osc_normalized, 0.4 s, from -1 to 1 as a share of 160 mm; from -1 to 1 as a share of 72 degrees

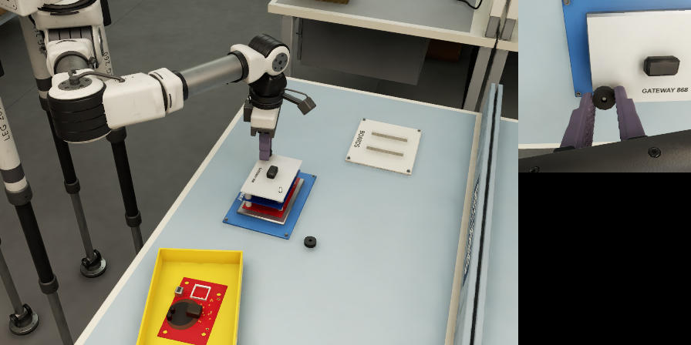R 646 124 84, -1 0 -100, 46 -89 0, 23. Base. Camera 1214 -690 837, -45 63 -63, 81 59 1

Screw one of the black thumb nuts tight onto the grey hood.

[0.002, 0.002, -0.001, 0.000, 0.002, -0.647, 1.00, 0.000, 0.000, 0.000]
